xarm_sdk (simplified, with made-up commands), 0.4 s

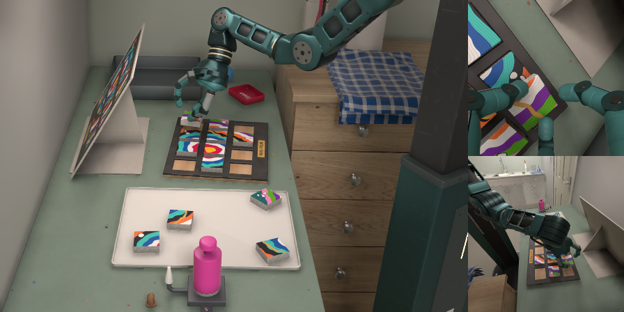R 549 232 79, 33 37 -87, 94 -24 25, 42, tips 0 -31 153, 21 12 151, -28 16 152. Base. Camera -825 1038 850, 71 -50 -50, -55 -83 5
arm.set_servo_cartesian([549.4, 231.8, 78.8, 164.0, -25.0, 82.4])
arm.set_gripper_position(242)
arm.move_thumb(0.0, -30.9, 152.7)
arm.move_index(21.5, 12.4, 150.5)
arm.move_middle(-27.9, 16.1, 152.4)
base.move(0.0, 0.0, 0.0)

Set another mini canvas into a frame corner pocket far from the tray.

arm.set_servo_cartesian([576.7, 213.7, 65.3, 165.1, -24.0, 86.7])
arm.set_gripper_position(156)
arm.move_thumb(0.0, -25.8, 150.8)
arm.move_index(21.2, 12.3, 150.4)
arm.move_middle(-21.6, 12.5, 150.4)
base.move(0.1, 0.0, 0.0)
